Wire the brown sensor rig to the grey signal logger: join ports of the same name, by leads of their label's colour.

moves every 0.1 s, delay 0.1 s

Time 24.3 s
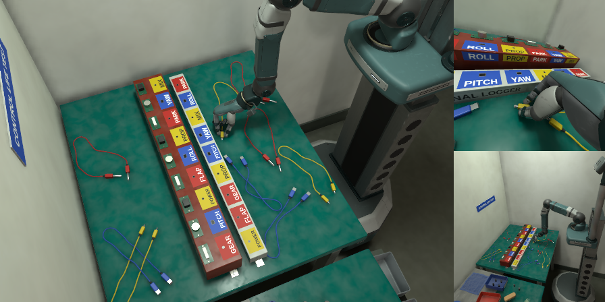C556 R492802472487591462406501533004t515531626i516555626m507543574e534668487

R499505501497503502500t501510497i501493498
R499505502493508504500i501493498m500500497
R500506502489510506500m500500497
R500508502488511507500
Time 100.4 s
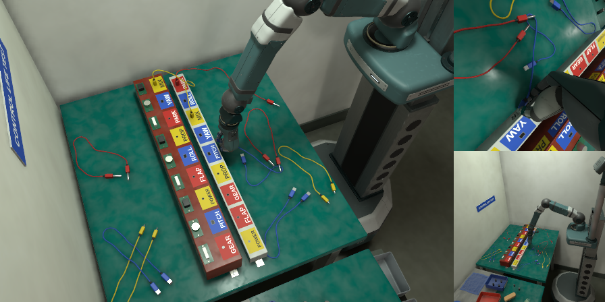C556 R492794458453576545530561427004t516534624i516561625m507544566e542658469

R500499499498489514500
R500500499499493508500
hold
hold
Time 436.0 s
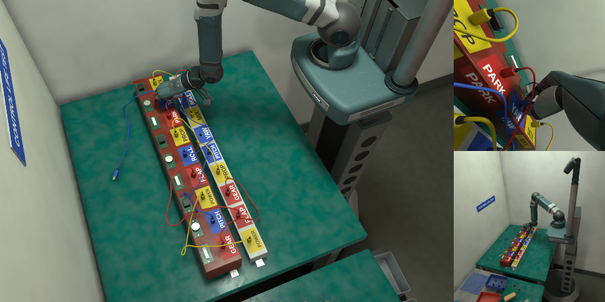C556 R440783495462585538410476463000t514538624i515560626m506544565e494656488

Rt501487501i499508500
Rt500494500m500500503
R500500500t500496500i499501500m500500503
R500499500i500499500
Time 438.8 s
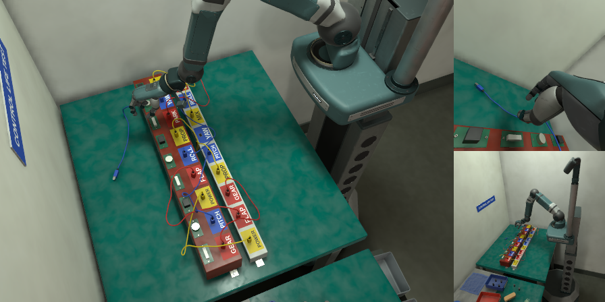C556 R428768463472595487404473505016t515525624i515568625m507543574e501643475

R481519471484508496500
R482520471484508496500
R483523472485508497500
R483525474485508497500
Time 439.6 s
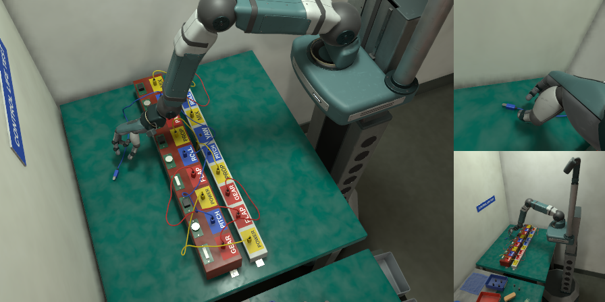C556 R414788439476585454407493535016t515525624i515568625m507543574e491667464

R498517496494505499500
R499505499
R500500500500500500500
hold
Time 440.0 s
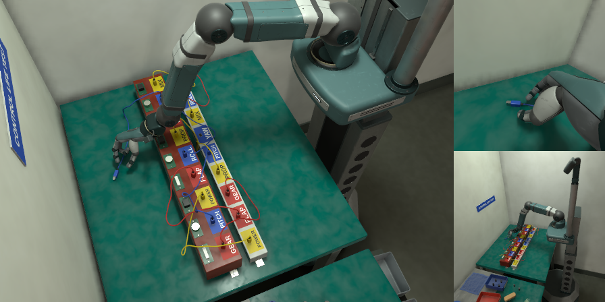C556 R412795436475581447410500543016t515525624i515568625m507543574e490675463

R499500500
R494503496
R488506491500499500500
R487510490
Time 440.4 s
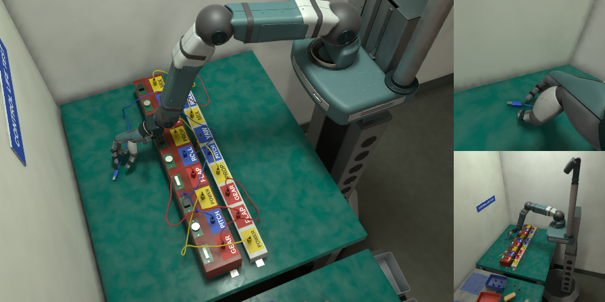C556 R410796435475581447409500542016t515525624i515568625m507543574e490676462

R489513492500499500500
R493514495
R496512497
R498507499
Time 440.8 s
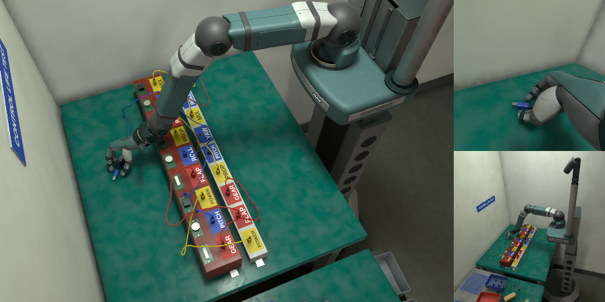C556 R406802432476581446409500541016t515525624i515568625m507543574e489684461

R500503500
Rt500505500i500495500
hold
hold
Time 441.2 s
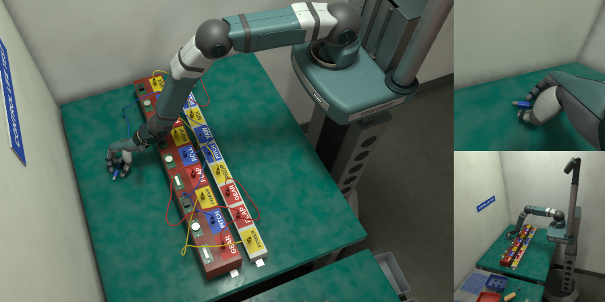C556 R406802431476581446409500541014t515527624i515567626m507543574e489686461

Rt499504500i500493499
Rt499504500
Ri500494500
Rt499504500i500496500
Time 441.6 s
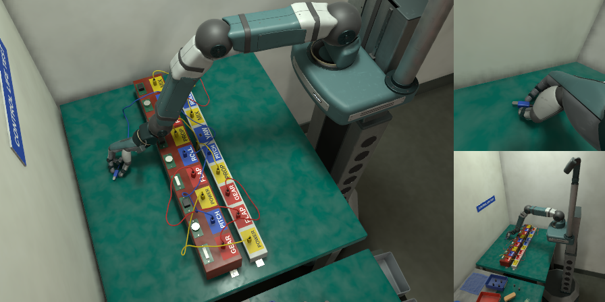C556 R406802432476581446409500541006t516531624i515561625m507543574e489686461

Rt499504500i500496500
Rt500505500i501494500
Rt499502500i500499500
Rt500505498i501495498m500500499
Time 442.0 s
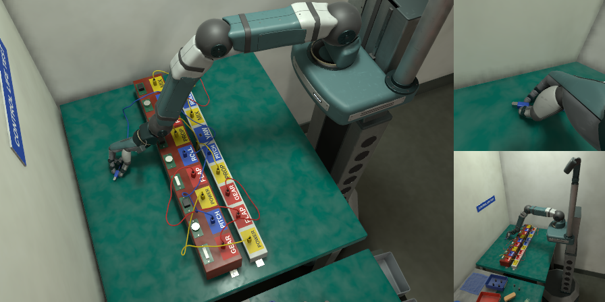C556 R406802431476581446409500541004t516533625i516558626m507543574e489686461

Rt500509497i501492497m500500497
Rt501512496i502490496
Rm500500497
R499500501m500500497
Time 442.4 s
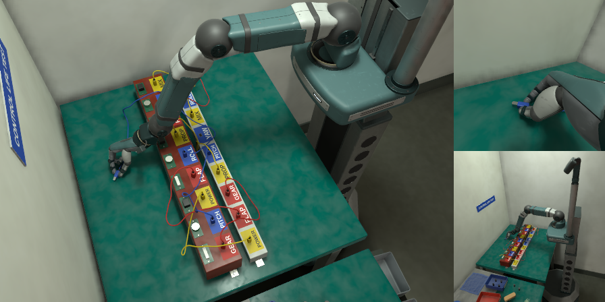C556 R406802431476581446409501541002t516533624i516556625m507543572e489686461

R499496501i501491497m500500497
R499492500t500510497i501492497m500500497
R500486500t499506499i500495499m500500497
R501485500t500505499i501496499m500500497
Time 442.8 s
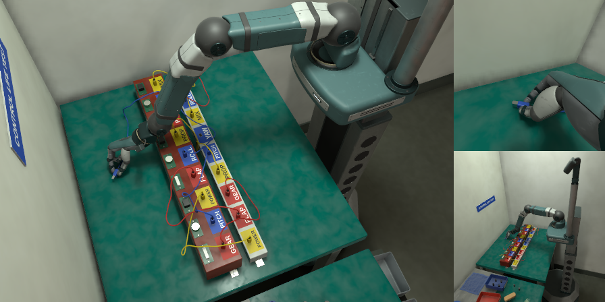C556 R406800431476581446409500541002t516534624i516557625m507544568e489684461

R500489500m500501498
hold
hold
hold
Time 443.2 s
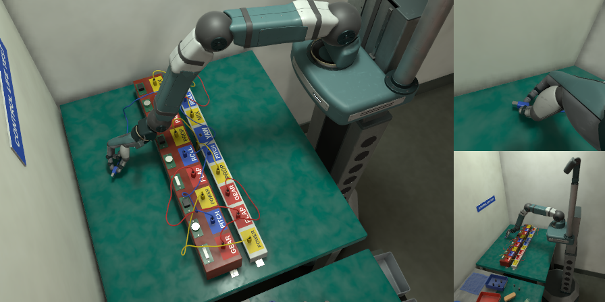C556 R406796432476581446409500541003t516534625i516557626m507544566e489680461

R501496501506495499500
R503492501512490499500
R504491502514488498500
R504492502514488498500
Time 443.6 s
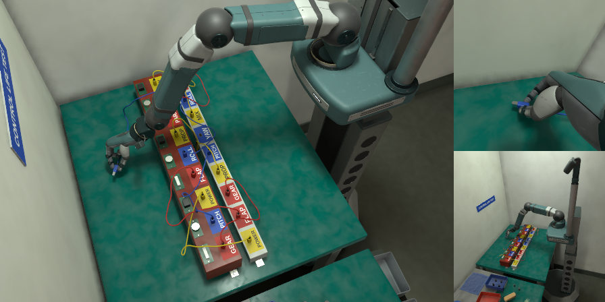C556 R407795432482587454405497532003t516534625i516557626m507545566e490677461

R504493502513487498500
R503494501513487498500
R504495502513487498500
R504495502512487498500
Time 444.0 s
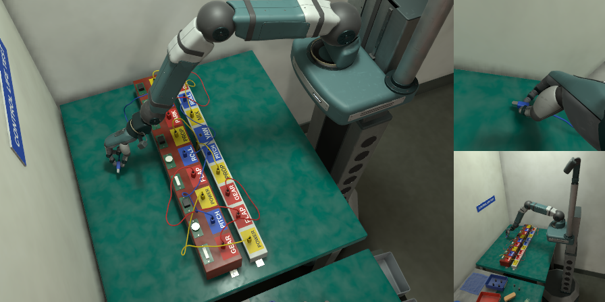C556 R409792434492595470401495512003t516534625i516557626m507545566e491672461

R504496502512487497500
R504496502512486497500
R504496502512486498500
R504496502511486498500
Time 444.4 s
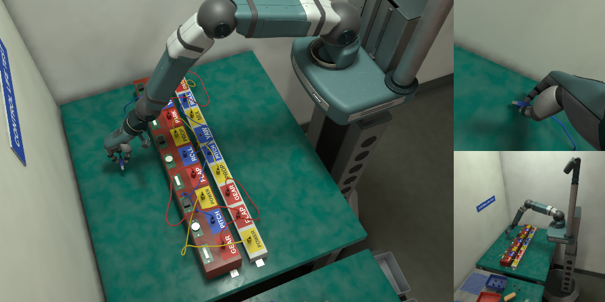C556 R411791435499599486400498494003t516534625i516557626m507545566e491669461

R504497503511486497500
R504497503511486497500
R504497502510486497500
R505497502510485498500
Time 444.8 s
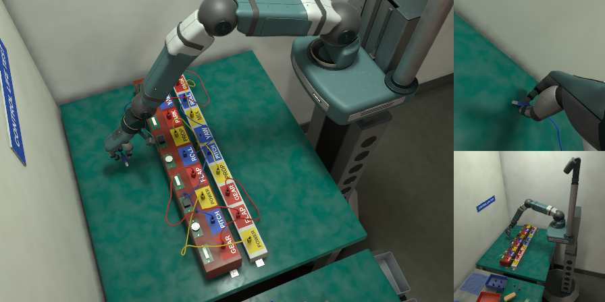C556 R413789437504600505405505470003t516534625i516557626m507545566e492667461

R505498503510485498500
R505498503510485497500
R505498503510485497500
R505499503509485497500
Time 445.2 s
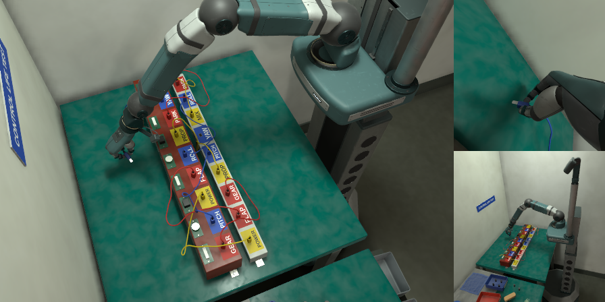C556 R415788439504598521414514451003t516534625i516557626m507545566e492666460

R505499503509485497500
R505499503509485497500
R505499504508484497500
R505499504508484497500
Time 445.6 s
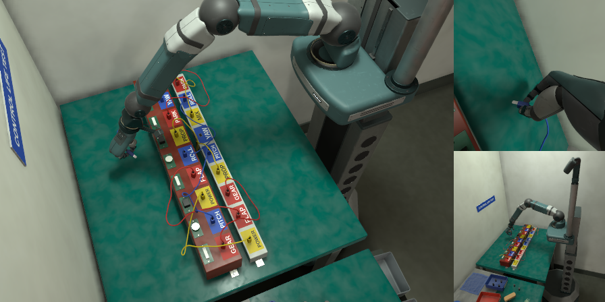C556 R417788441502594534427524436003t516534625i516557626m507545566e493666460

R506499503508484497500
R506499503508484497500
R506499504507484497500
R506499504507484497500
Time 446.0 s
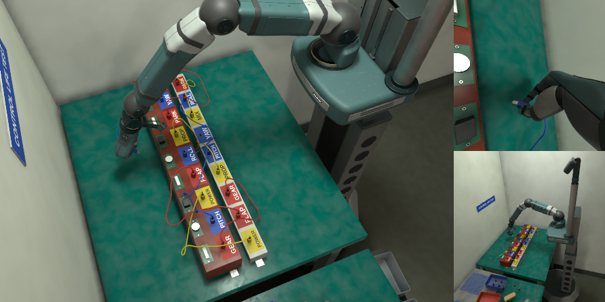C556 R420787443496589545446536424003t516534625i516557626m507545566e493665459

R506500504507484496500
R506500504507484496500
R507500504506483497500
R507500505506483497500
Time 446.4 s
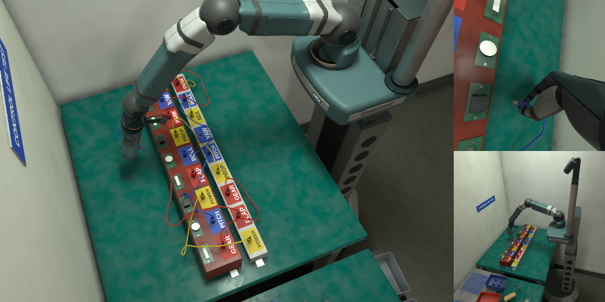C556 R422787445487584553470547417003t516534625i516557626m507545566e493665459

R507500505506483496500
R507500505505484496500
R507501505505484496500
R507501505505483496500
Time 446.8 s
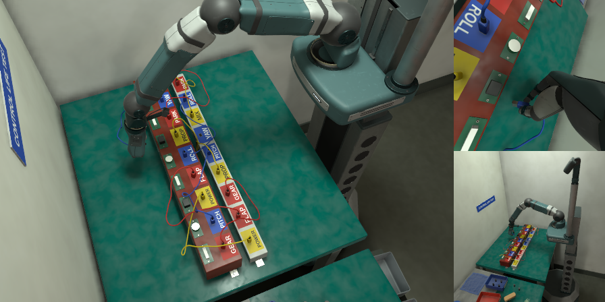C556 R425787447477580555495555417003t516534625i516557626m507545566e494664459

R508502505505483496500
R508502505504483496500t501505499m500500501
R509503505504483496500
R509503505503484496500
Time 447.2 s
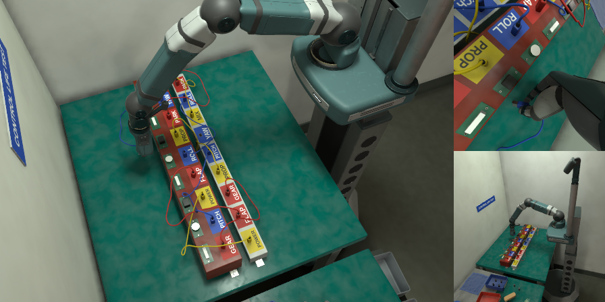C556 R428788449467578553520561423003t516534625i516557626m507545566e494664459

R505502503502490497500
hold
R500500500
hold
R501499500
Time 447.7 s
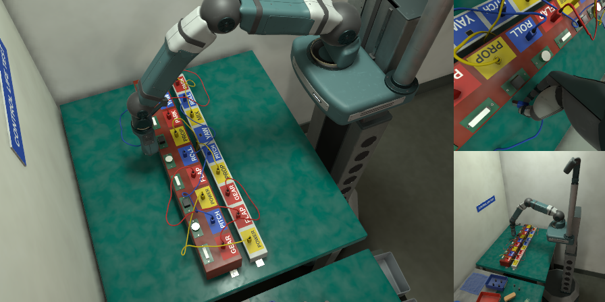C556 R430788450463578551531562428003t517534625i516557626m507545567e494664459

R505498502500502499500i500496499
R509497504501504497500m500499501
R507496503502506493500
R504495500503508489500
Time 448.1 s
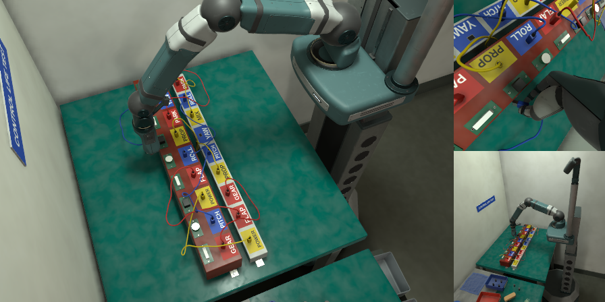C556 R432788451467579552530561427003t517534625i516558626m507544567e494662459

R502496499503510487500
R502497499504510488500
R502497500504509488500
R503498500504509489500
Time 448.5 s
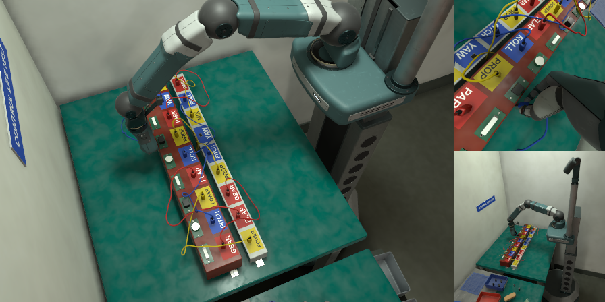C556 R434786451488580559530560426002t516534625i516558626m507544568e492669459

R502499500503506493500t499505499i501495499
hold
hold
Rt501506498i501494498
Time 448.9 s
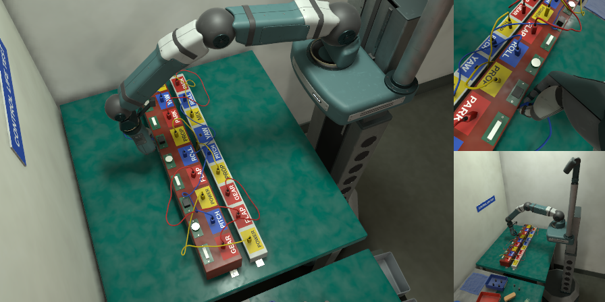C556 R435785452502578563531560426002t515534625i516558626m507544568e491675458

R500499500
R498493500
R497486499i501493498
R496483498
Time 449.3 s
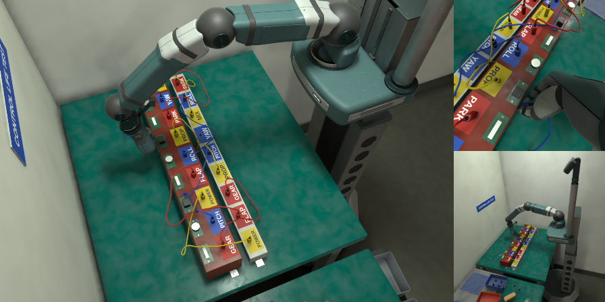C556 R435784451502578563531559426002t514534624i516557626m507544568e491675458

R496484498
R497490499m500500499
R499496500
hold
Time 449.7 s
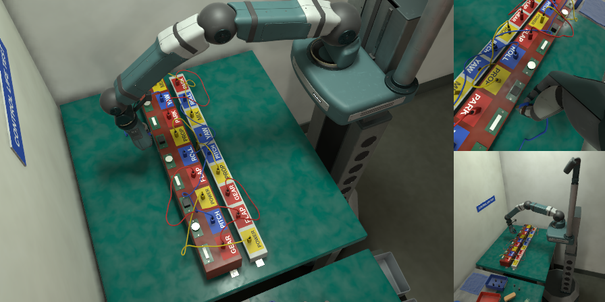C556 R433778451502578563531560426002t515534624i516557626m507544568e491672459

hold
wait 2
R501491502500506505500t501508498i501492498
R502483504500512509500m500501499
R504479505499515511500
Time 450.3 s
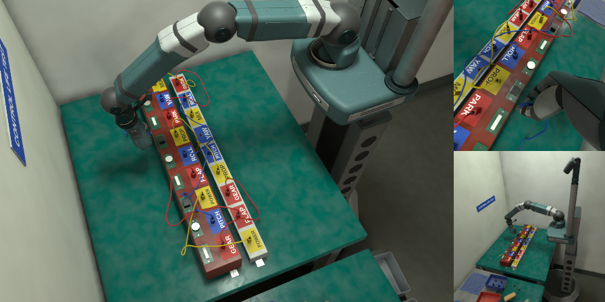C556 R433776451502578563526560425002t515534625i516557626m507544567e492669459

R505479506499515511500t501510498i502491497m500501498
R508480506498515510500t501511497i502489496m500500498
R513481507498515510500t501513496i502488495m500500498
R518482507497515510500t502514495i502487495m500500498
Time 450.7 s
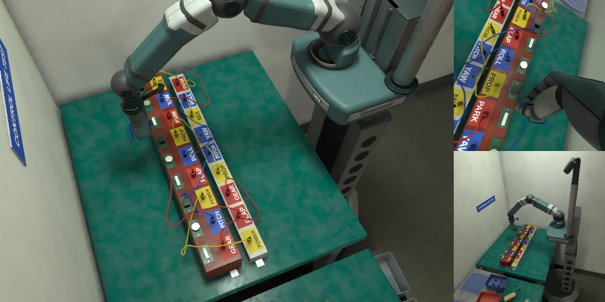C556 R435768453503579561502561421002t515534625i516556626m507545565e498652462

R521484507496515510500t502515495i502486495
R525486508496515510500t502516495i503485495
R527488509496515510500
R529491509495515509500i502485494
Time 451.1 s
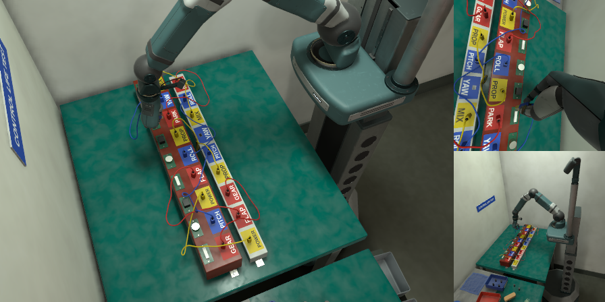C556 R443761456504583556474555421001t515535624i516557626m507545563e507637466

R530495509495515509500
R530499509494514509500
R530502509494514509500
R528505509493514509500
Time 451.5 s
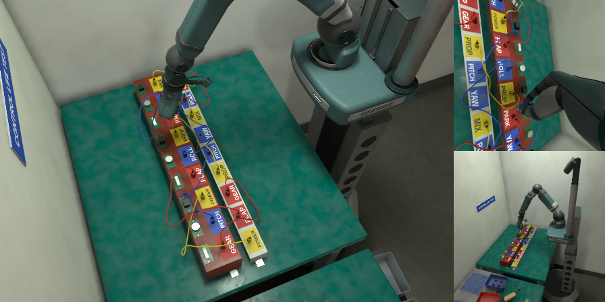C556 R458758460503588547446541426001t515535625i516557626m507545563e517626469

R526508508493514509500
R523512507492514509500
R519515506492514509500
R515519504491513509500t502511497i502489496
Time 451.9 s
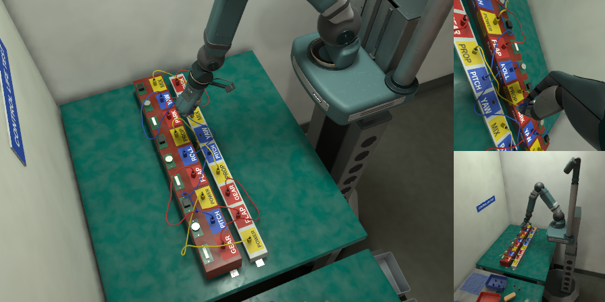C556 R469762463499593537427524437001t515535625i516557626m507545563e520623471

R510521503491513510500t501507498i501492498
R506522502491512510500
R504523501490512509500t501508498m500500501
R502525500491510508500
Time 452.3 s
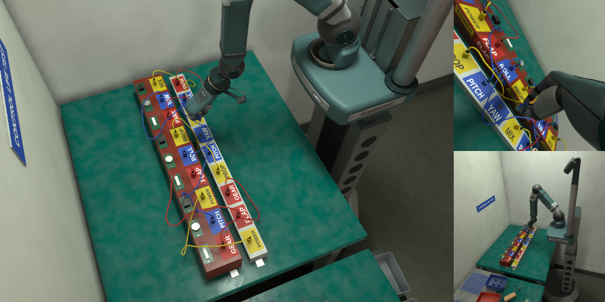C556 R474771464491597524413505451002t515534625i516557626m507545563e512630471

R501527500493507506500
R500526500496504504500
R500523501
R501513501
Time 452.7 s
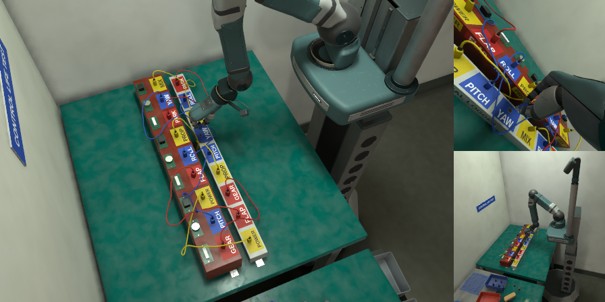C556 R474782464485598515408492461002t515534625i516557626m507545564e501644469

R501504500
hold
hold
R500501499503496502500
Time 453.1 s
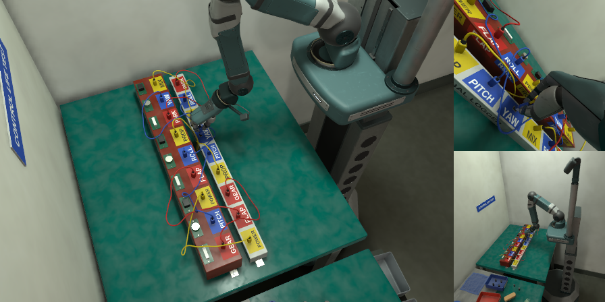C556 R475786464485598515408492461002t515534625i516557626m507545564e498648469

R500502498506492504500
R501503498507490504500
R501503498507491504500
R501504498504494503500
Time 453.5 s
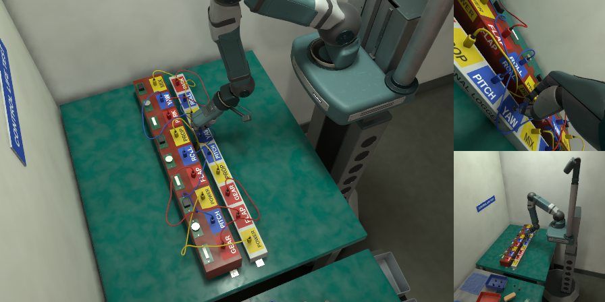C556 R475787464479596521413491452002t515534625i516557626m507545564e497650468

R500504499
R501502499
R502501499
R501501498
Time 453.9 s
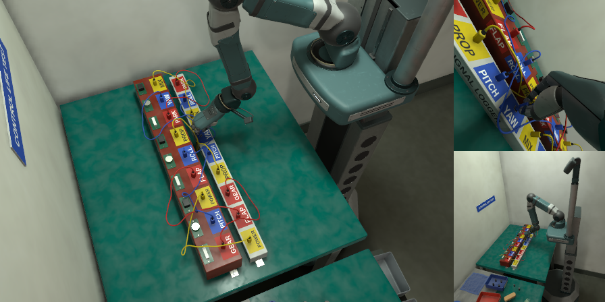C556 R475788463475594523416490447002t515534625i516557626m507545564e496653467

hold
R500500498499501499500
R501500499497503498500
R500500500494507497500
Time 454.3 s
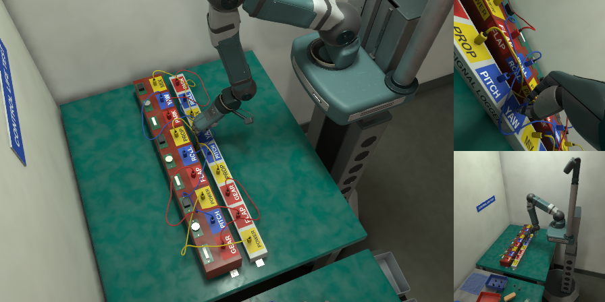C556 R475788462476594522415490448002t515534625i516557626m507545564e496653466

R498500501493509496500
R498501502493509496500
R498501503494508497500
R498502503497505499500
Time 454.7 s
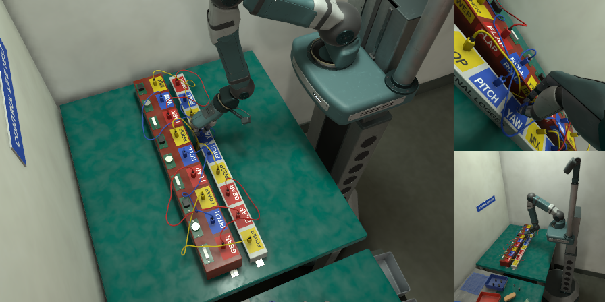C556 R475788462483597515409491459002t514534625i516557626m507545564e497652467

R498503503499502500500
R499502503t502510498i502490497
Rt502511497i502489496
R500501500t501513496i502487495m500500499
